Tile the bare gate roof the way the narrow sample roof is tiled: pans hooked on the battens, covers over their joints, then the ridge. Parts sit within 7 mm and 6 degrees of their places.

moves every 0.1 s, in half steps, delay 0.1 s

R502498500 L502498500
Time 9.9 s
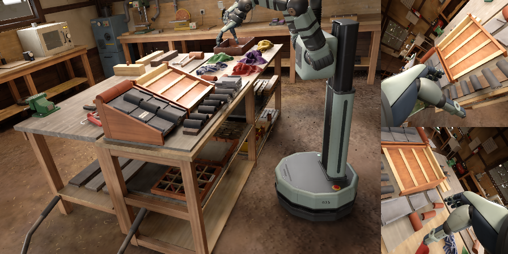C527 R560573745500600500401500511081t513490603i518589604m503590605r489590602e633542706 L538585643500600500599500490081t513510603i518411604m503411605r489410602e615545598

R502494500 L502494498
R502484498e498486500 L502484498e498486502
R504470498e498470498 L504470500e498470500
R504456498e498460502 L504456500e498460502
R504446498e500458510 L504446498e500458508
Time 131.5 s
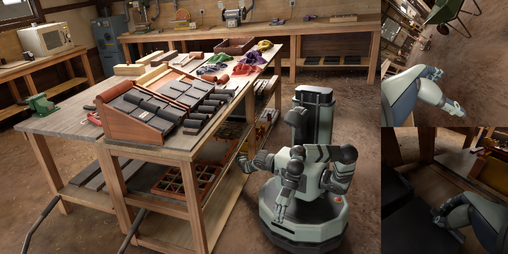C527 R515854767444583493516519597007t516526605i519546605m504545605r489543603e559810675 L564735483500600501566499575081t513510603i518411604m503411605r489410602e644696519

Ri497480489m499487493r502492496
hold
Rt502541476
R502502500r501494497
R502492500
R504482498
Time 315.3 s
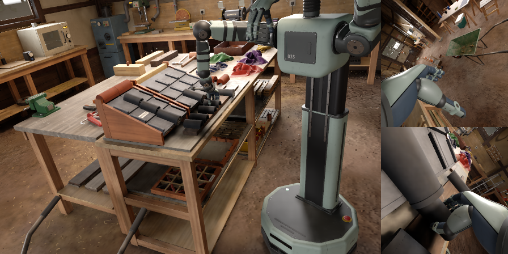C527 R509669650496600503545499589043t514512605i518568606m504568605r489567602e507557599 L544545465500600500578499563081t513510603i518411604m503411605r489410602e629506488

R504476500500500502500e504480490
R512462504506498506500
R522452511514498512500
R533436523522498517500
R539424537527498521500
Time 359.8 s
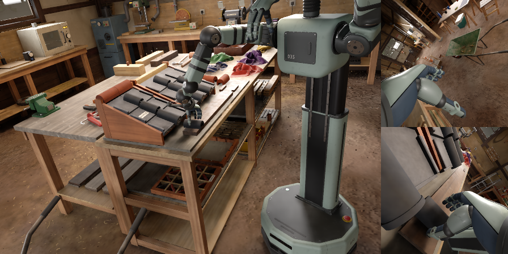C527 R480666590496600503545500590065t513501605i518578605m503578605r490579603e513561569 L544545465500600501578499563081t513510603i518411604m503411605r489410602e630506488

R502512500
hold
R504500500
Rt500501500i500498500m500498500r500499500
Rt500504500i500495500m500495500r500496500
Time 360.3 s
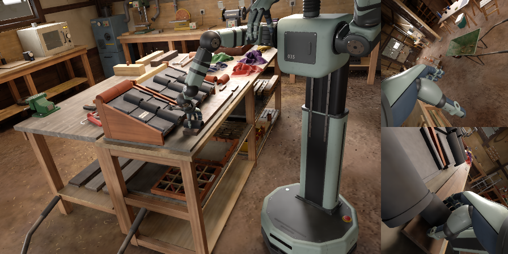C527 R480670590495600503544500590065t513501605i518578605m503578605r490579603e513564569 L544545465500600500578499563081t513510603i518411604m503411605r489410602e630506488

hold
Rt500504500i500495500m500495500r500496500
Rt500504500i500495500m500495500r500496500
Rt500504500i500495500m500495500r500496500
Rt500504500i500495500m500495500r500496500
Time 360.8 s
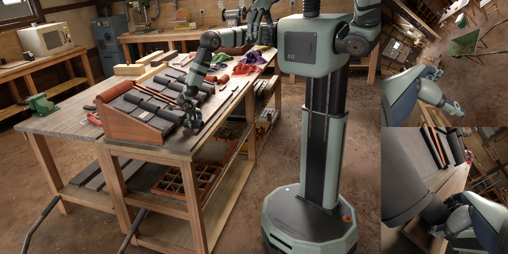C527 R480670590495600503544500590052t513506605i518570605m503571605r490573603e513564569 L544545465500600501578499563081t513510603i518411604m503411605r489410602e630506488

Rt500504500i500495500m500495500r500496500
Rt500504500i499500500m500495500r500495500
Rt500506500i500497500m500498500r500494500
Rt501523496i499488498m500495498r500494500
Rt503538489i500479495m500490497r500494499
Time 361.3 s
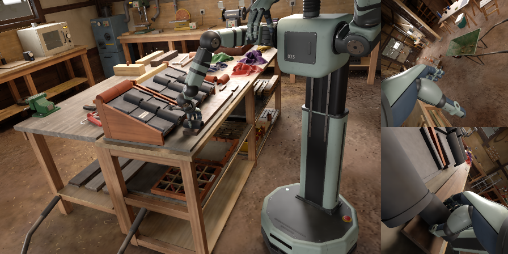C527 R480669590495600503544500590047t513508605i518568605m503567606r490567603e513564569 L544545465500600501578499563081t513510603i518411604m503411605r489410602e630506488

Rt503542486i499476494m501488497r500493499
Rt503542485i500474493m501486496
hold
hold
Ri499474493
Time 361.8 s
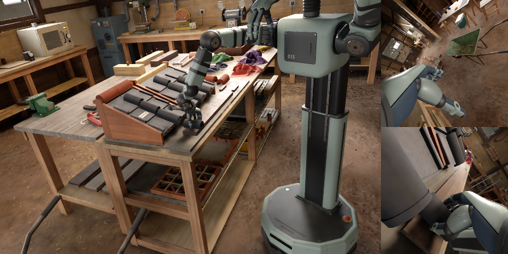C527 R480669590495600503544500590043t514511605i518567605m503567605r489566603e513564569 L544545465500600500578499563081t513510603i518411604m503411605r489410602e630506488

hold
R502490500
R502476500
R502458502
R502446502
R502430500e516446492
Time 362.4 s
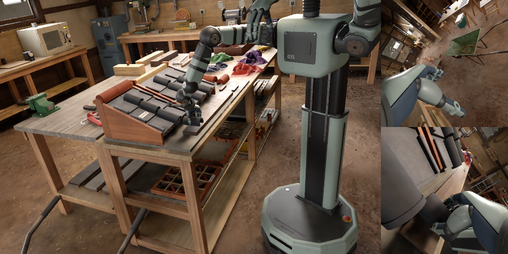C527 R480664590496600502544500590043t514511605i518566605m504567605r489566603e513560569 L544545465500600501578499563081t513510603i518411604m503411605r489410602e630506488

R504420500
R504422500t501542485m500486497r501493498
R502428500
R502446502
R502466502
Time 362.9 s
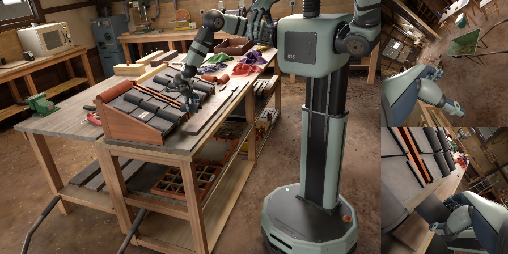C527 R480645590495600502544500590043t514510605i518566605m503566605r490566602e518544569 L544545465500600501578499563081t513510603i518411604m503411605r489410602e630506488

R502484500
hold
hold
R500492510502504502500
R497484526504508504500
R491476552504514506500
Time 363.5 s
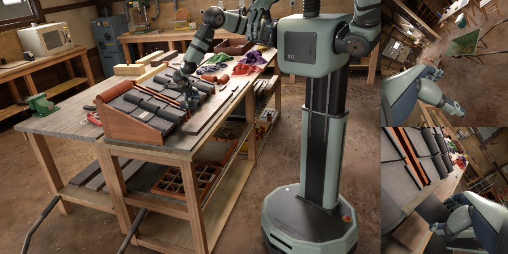C527 R480642591495600503545499589043t514510605i518566605m503566605r490566602e519541569 L544545465500600501578499563081t513510603i518411604m503411605r489410602e630506488

R486468574506516508500
R481464592508516508500
R479464599508516508500
R479466603506514508500
R479466603506512510500
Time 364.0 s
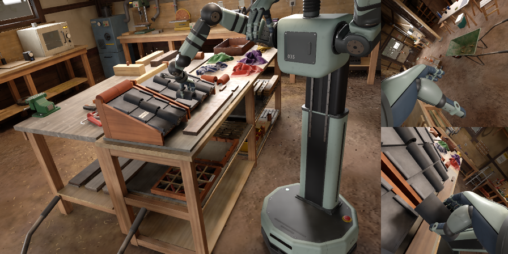C527 R475634611490599510557498582043t514510605i518566605m503566605r490566602e517538578 L544545465500600500578499563081t513510603i518411604m503411605r489410602e630506488

R477470603506510510500
R479472603506508508500
R479474603506504508500
R479478605504502508500
R479480607504500508500
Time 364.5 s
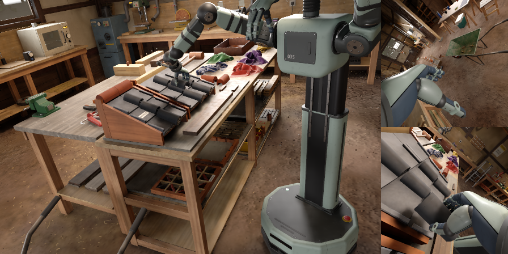C527 R468627639483597515564499577043t513510605i518566605m503566605r490566602e514539590 L544545465500600500578499563081t513510603i518411604m503411605r489410602e630506488

R479482607504498506500
R479486605504496506500
R479490605504494506500
R479492607504492506500
R477496607502490506500
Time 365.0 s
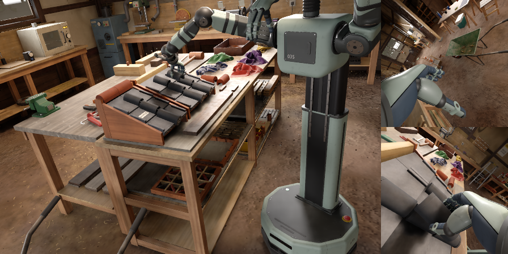C527 R461623668478596518562500578043t513510605i518566605m503566605r490566602e510544605 L544545465500600500578499563081t513510603i518411604m503411605r489410602e630506488

R479500607502486506500
R479502607504484504500
R481506599504484504500
R483510588502484504500
R488508562502484504500
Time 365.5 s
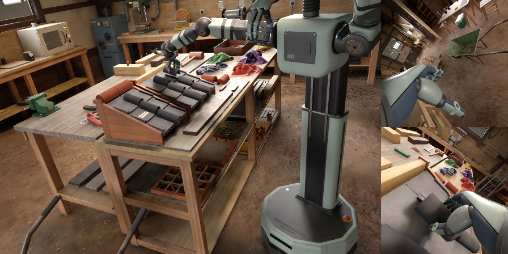C527 R454624697472595517552500585043t513510605i518566605m503566605r490566602e510558624 L544545466500600500578499563081t513510603i518411604m503411605r489410602e630506488

R495504536502488502500t501542484m501486496r500494499
R500498514
hold
hold
R506498496500500502500
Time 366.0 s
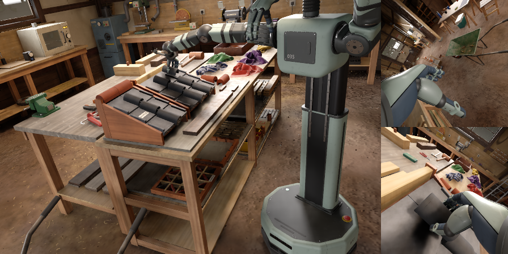C527 R451626707470594515545500589043t512510605i518566605m504566605r490566602e512566632 L544545465500600500578499563081t513510603i518411604m503411605r489410602e630506488

hold
hold
hold
hold
hold
R506494496
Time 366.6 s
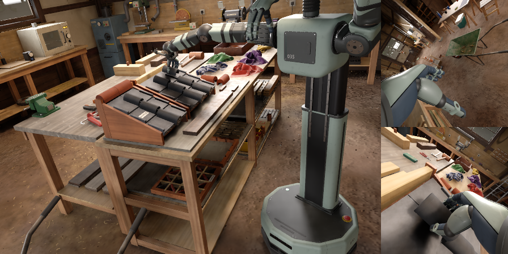C527 R452626707469594515545500589043t512510604i518566605m504566605r490566602e512566632 L544545465500600500578499563081t513510603i518411604m503411605r489410602e630506488

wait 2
Rt504542485
hold
R506500500
R510506504504500504500
R508514506
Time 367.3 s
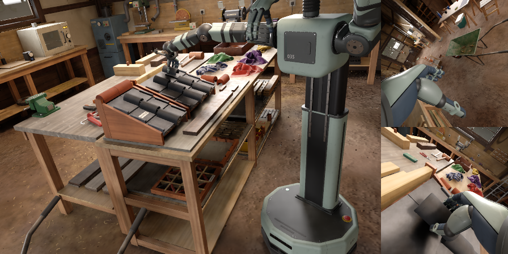C527 R452626707469594515545500589043t512510604i518566605m504566605r490566602e512565631 L544545465500600500578499563081t513510603i518411604m503411605r489410602e630506488

R504520504
R500520504
R500516504
R504512502t505542484m500486496
R506508500
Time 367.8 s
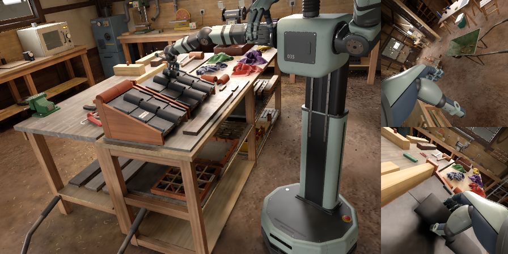C527 R451632708468593517545499589043t512510604i518566605m504566605r490566602e512570633 L544545465500600500578499563081t513510603i518411604m503411605r489410602e630506488

R506504498500500502500
R508502496
hold
R506498496
hold
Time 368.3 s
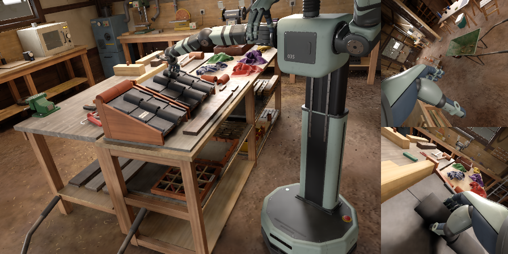C527 R452634708467593517545500589043t514510604i518566605m503566605r490566602e512571633 L544545465500600501578499563081t513510603i518411604m503411605r489410602e630506488

hold
hold
R504498500t501523496i499487498m500493499r500497500
Rt500499500i500499500m500499500r500499500
Ri500501500m500501500r500501500
hold
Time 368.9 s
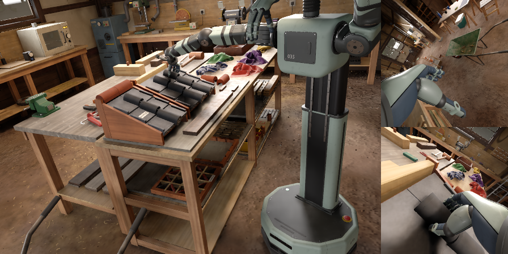C527 R452634708467593517545500589046t514507604i518566605m503566605r490566602e512571633 L544545465500600500578499563081t513510603i518411604m503411605r489410602e630506488

Rt500501500i500501500m500502500r500502500
Rt500501500i500501500r500502500
Rt500497499i500505500m500505500r500505500
Rt500494500i500510500m500508500r500508500
Rt499492500i500511500m500510500r500511500
Rt499495500i500507500r500508500
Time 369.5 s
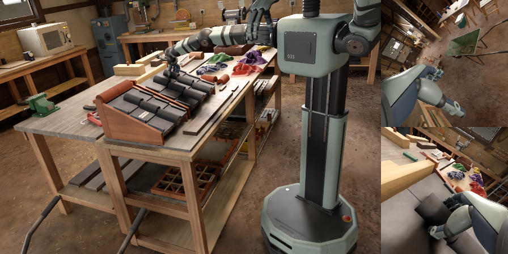C527 R452634708467593517545500589058t514503604i518575605m503573605r490573602e512571633 L544545465500600500578499563081t513510603i518411604m503411605r489410602e630506488

Rt499499500i500502500m500503500r500503500
Ri500498500
Rt500501500m500499500
hold
Rt500501500
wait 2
R506488498
R506476498
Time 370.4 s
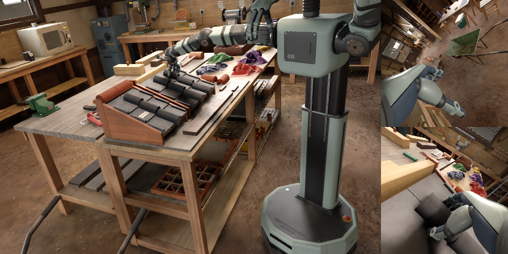C527 R452634708467593517545500589063t513501604i518577605m503577605r490578602e512571633 L544545465500600500578499563081t513510603i518411604m503411605r489410602e630506488

R504460498
R504448498
R504440498
R504438498
R506450500
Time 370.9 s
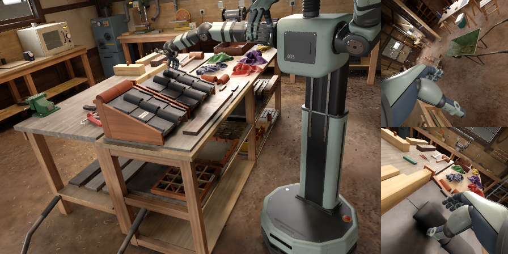C527 R452624708467593517545500589063t513501604i518577605m503577605r490578602e512563632 L544545465500600500578499563081t513510603i518411604m503411605r489410602e630506488

R504468500
R504484500
hold
hold
hold
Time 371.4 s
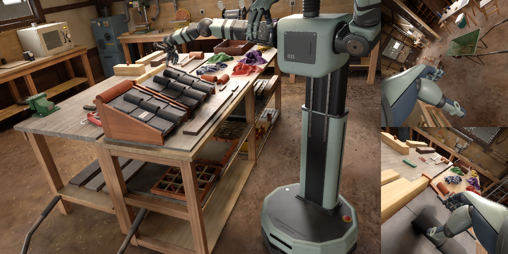C527 R452616708467593517545500589063t513501604i518577605m503577605r490578602e513559631 L544545465500600500578499563081t513510603i518411604m503411605r489410602e630506488

hold
B497496499
B493488496
B488479493
B483472490
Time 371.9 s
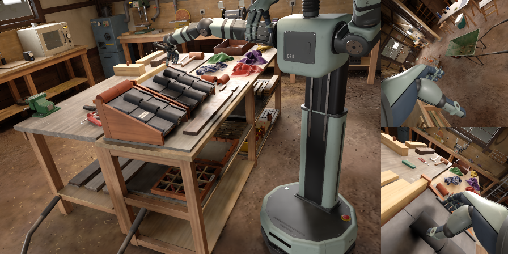C527 R453615712467593517546499589063t513501604i518577605m503577605r490578602e513559634 L543545468500600501578499563081t513510603i518411604m503411605r489410602e629506490

B478465487
B474458485
B471453483
B468449482
B466447481
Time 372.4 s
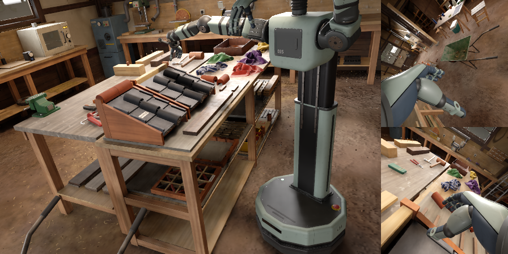C527 R458616747468593519550500586063t513501604i518577605m503577605r490578602e514559663 L534545499500600500581499558081t513510603i518411604m503411605r489410602e622506513

B465445480
B466445480
B466446480
B468449481
B470452483
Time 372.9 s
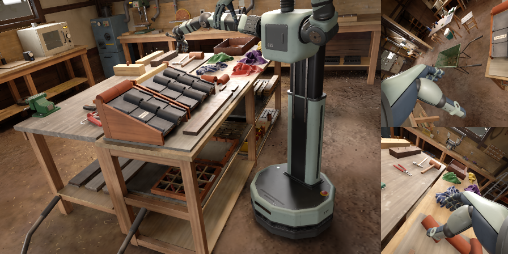C527 R468617794470593521557500582063t513501604i518577605m503577605r490578602e517559705 L526545541500600500585499552081t513510603i518411604m503411605r489410602e615506548

B473456485
B476462487
B481469488
B486477491
B491485494
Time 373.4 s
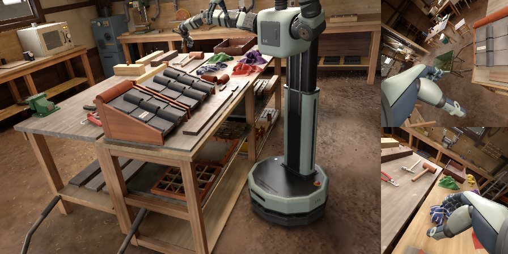C527 R477617827471593522561500579063t513501604i518577605m503577605r490578602e522559737 L522545571500600500588500548081t513510603i518411604m503411605r489410602e611506574

B496493498
hold
hold
hold
hold
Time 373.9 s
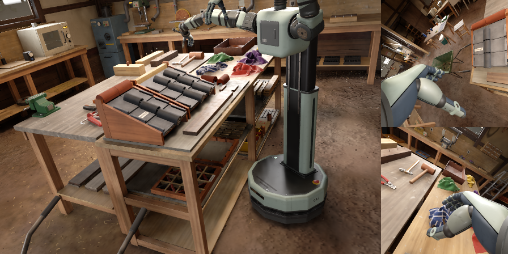C527 R478616829471593523561500579063t513501604i518577605m503577605r490578602e523558742 L522545573500600501588499547081t513510603i518411604m503411605r489410602e610506579

hold
hold
hold
hold
hold
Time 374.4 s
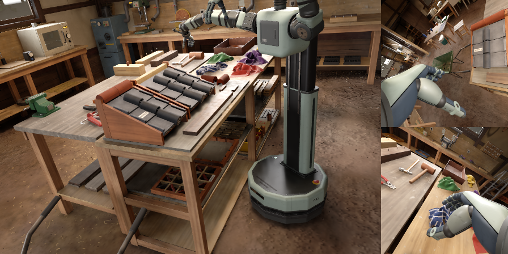C527 R478617830471593523561500579063t513501604i518577605m503577605r490578602e523559743 L522545574500600500588500547081t513510603i518411604m503411605r489410602e610506579

hold
R506504500 L504504502
R506518500e500524502 L504516502e496518504
R504532498e500540500 L504532500e496536504
R502542498e500550500 L504544498e496546502
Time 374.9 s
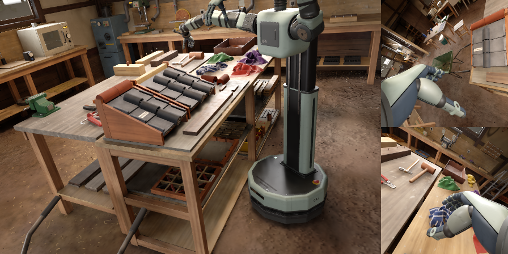C527 R479619830471593523561500579063t513501604i518577605m503577605r490578602e523561743 L522548574500600500588500547081t513510603i518411604m503411605r489410602e610507579

R502548496e498552500 L502552498e496546496
R504548498e498552502 L504552498e496544496
R504542498e500548502 L504544498e496542500
R504538500e500546500 L504538498e496540504
R504536498e500544500 L504538498e496540504
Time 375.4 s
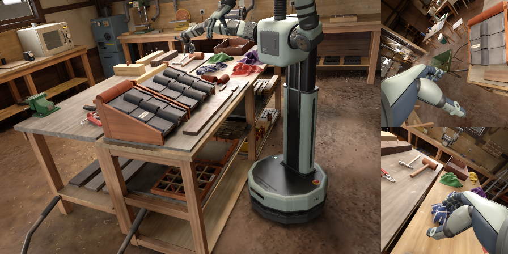C527 R478632830471593523561500579063t513501604i518577605m503577605r490578602e523573743 L522561574500600500588499547081t513510603i518411604m503411605r489410602e610519578

R504534498e500542500 L504536500e496540504
R504536498e500542500 L504536500e496542502
R504538498e500544500 L504538498e496542502
R504536498e500544500 L504540498e496542502
R504530498e500542500 L504534498e496540508
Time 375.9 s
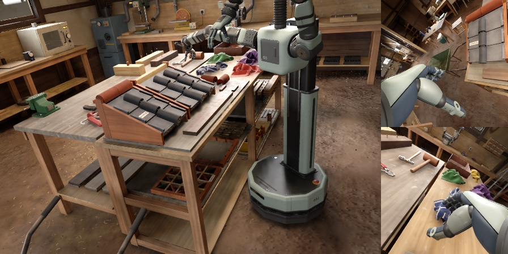C527 R478643830471593523561500579063t513501604i518577605m503577605r490578602e523584743 L522571574500600500588499547081t513510603i518411604m503411605r489410602e610530578

R504518498e500532500 L504520498e494532510
hold
hold
hold
hold
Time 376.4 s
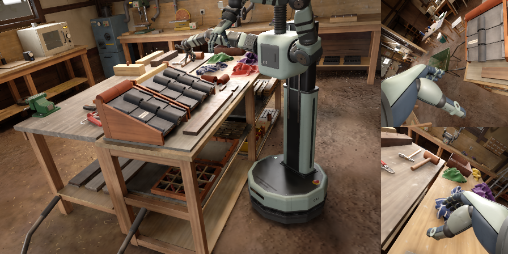C527 R478646830471593523561500579063t513501604i518577605m503577605r490578602e523589743 L522575574500600500588499547081t513510603i518411604m503411605r489410602e610536579

hold
R502500486496502498500t500498500i500502500m500502500r500502500
R503500470494502494500t500495500i500506500m500505500r500505500
R504504442490504490500
R504514418486508488500
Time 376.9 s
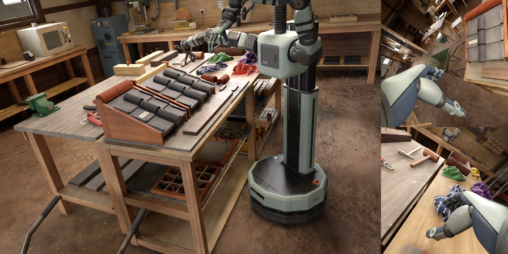C527 R479647826474594520562500578070t513498604i518581605m503580605r490581602e522588741 L522575574500600500588499547081t513510603i518411604m503411605r489410602e610536579

R503526404486512488500
R503538402488516488500
R503546410492518490500
R502548422494516492500
R504538446496514494500
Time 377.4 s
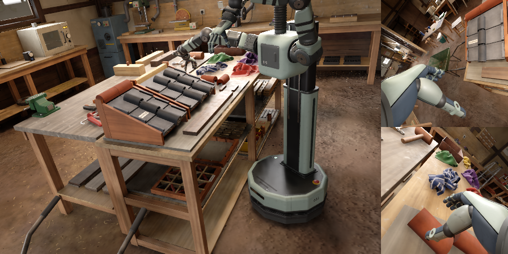C527 R479657801486598513572501569074t513496604i518583605m503582605r490583602e517584729 L522575574500600500588499547081t513510603i518411604m503411605r489410602e610536579

R503526466498510498500
hold
R504502496500502500500
R504498498
hold
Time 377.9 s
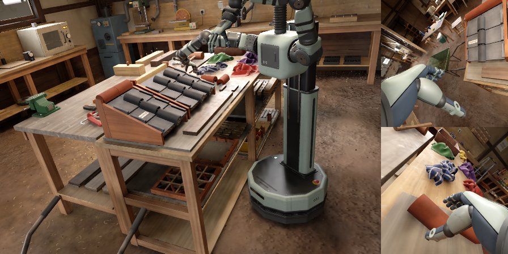C527 R479662795489599513576500565074t513496604i518583605m503582605r490583602e514587725 L522575574500600500588499547081t513510603i518411604m503411605r489410602e610536579

R504498500
R508506508
R512516514
R512530512
R510540508
R506540504500500500500
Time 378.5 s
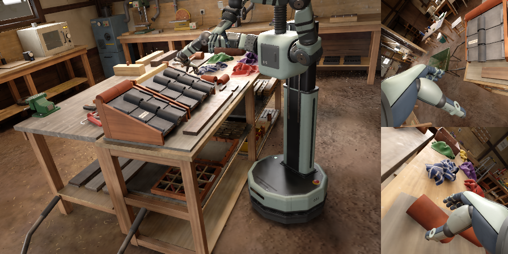C527 R480666797489599513576500565074t513496604i518583605m503582605r490583602e515590727 L522575574500600500588499547081t513510603i518411604m503411605r489410602e610536579

R506536500
R504526498
R504514498500500500500
hold
hold
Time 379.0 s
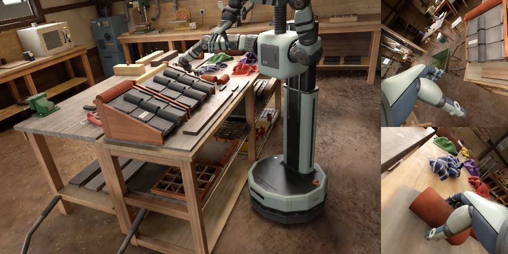C527 R481674798489599513576500565074t513496604i518583605m503582605r490583602e514596729 L522575574500600500588499547081t513510603i518411604m503411605r489410602e610536579

R502498500t500503500i499498500m500498500r500498500
Rt500507500i499495500m500495500r500495500
hold
Rt500506500i500496500m500495500r500495500
Rt500506500i500496500m500495500r500495500
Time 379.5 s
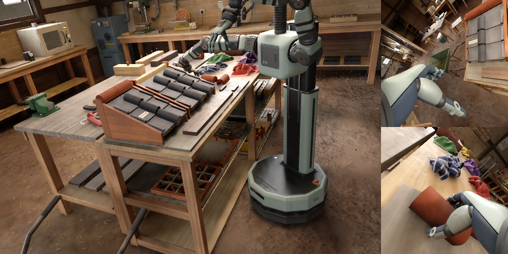C527 R481675798490599513576500565064t513502604i517579605m503578605r490579602e514597729 L522575574500600500588499547081t513510603i518411604m503411605r489410602e610536579

Rt500506500i500496500m500495500r500495500
Rt500506500i500496500m500495500r500495500
Rt500501500i500496500m500495500r500495500
Ri500496500m500495500r500495500
Ri500496500m500501500r499500500
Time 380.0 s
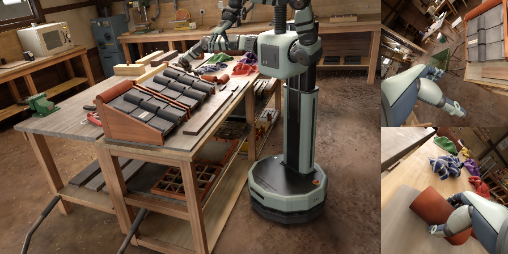C527 R481675798489599513576500565053t513507604i517573605m503572605r490572602e514597729 L522575574500600500588499547081t513510603i518411604m503411605r489410602e610536579

Ri500495500m500501500r500501500
Rt500509500i500497500m500497500r500499500
Rt501526497i500488499m500492499r500497500
Rt503540490i500479497m500487498r500495500
Rt504543487i500476496m500486497r500493499
Rt504543486i500474495m501485497
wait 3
